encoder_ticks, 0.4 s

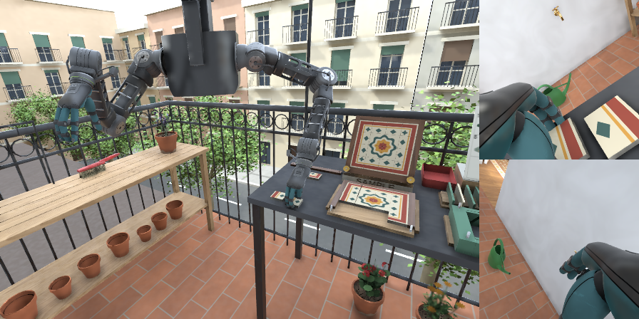R joints 33 26 -14 116 25 -104 23, 557 -243 375, 0 0 -100, 100 0 0, 96, tips 15 -12 123, 21 106 124, 4 106 125, -13 107 122. L joints -25 71 -23 104 57 -15 -4, 350 390 15, 0 0 -100, -88 47 0, 49, tips 15 -15 124, 24 -79 126, 6 -79 125, -10 -40 63. Torso joints 487. Base. Camera 1209 273 533, -93 -10 -36, -8 99 -6
2425,2345,1890,3364,2332,869,2313,96,15,-12,123,21,106,124,4,106,125,-13,107,122,1769,2852,1791,3233,2694,1881,2002,49,15,-15,124,24,-79,126,6,-79,125,-10,-40,63,487,0,0,2048

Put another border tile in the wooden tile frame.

2425,2345,1890,3364,2332,869,2313,96,15,-12,123,21,106,124,4,106,125,-13,107,122,1693,2885,1876,3277,2655,1869,2082,34,16,-33,122,23,-69,125,6,-69,123,-10,-41,58,487,0,0,2048
